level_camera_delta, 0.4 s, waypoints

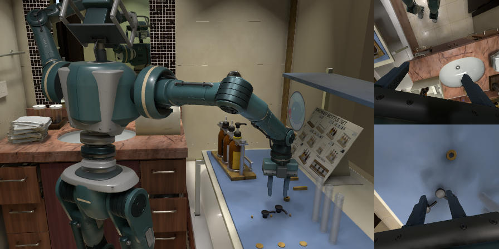R 315 533 981, 0 100 0, 99 0 -11, 40. L -374 48 1510, 0 100 0, -90 0 43, 110. Base. Camera 1462, 0 28 96, 100 0 0

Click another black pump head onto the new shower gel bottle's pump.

R505516486500486499500 L500500500 B500500500
